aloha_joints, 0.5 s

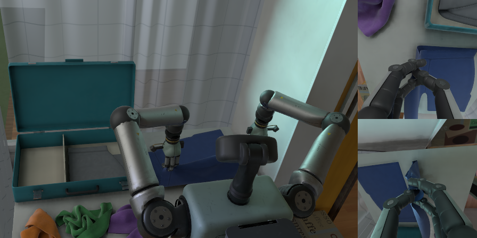R joints 130 49 -129 98 -78 21 -47, 544 -354 208, 6 -1 -100, -100 -1 -6, 0, tips 0 -4 144, 23 -9 140, 0 13 148, -23 -8 141. L joints 117 13 -117 94 -67 25 -10, 537 49 157, 0 -1 -100, 100 1 0, 0, tips 0 -2 141, 23 9 140, 0 -16 149, -23 9 140. Torso joints 664. Base. Camera -613 484 1320, 75 -29 -59, -27 -95 13
[2.043, 0.234, -2.050, 1.637, -1.164, 0.436, -0.173, 0.00, 0.000, -0.002, 0.141, 0.023, 0.009, 0.140, 0.000, -0.016, 0.149, -0.023, 0.009, 0.140, 2.268, 0.849, -2.245, 1.713, -1.357, 0.366, -0.813, 0.00, 0.000, -0.004, 0.144, 0.023, -0.009, 0.140, 0.000, 0.013, 0.148, -0.023, -0.008, 0.141, 0.664, 0.000, 0.000, 0.000]

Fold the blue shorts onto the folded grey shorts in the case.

[2.046, 0.236, -2.047, 1.644, -1.165, 0.434, -0.169, 0.00, 0.000, -0.018, 0.129, 0.023, 0.008, 0.140, 0.000, 0.010, 0.139, -0.023, 0.009, 0.141, 2.273, 0.854, -2.244, 1.720, -1.359, 0.364, -0.811, 0.00, 0.000, 0.019, 0.128, 0.023, -0.010, 0.140, 0.000, -0.009, 0.139, -0.023, -0.011, 0.139, 0.664, 0.094, 0.001, 0.000]
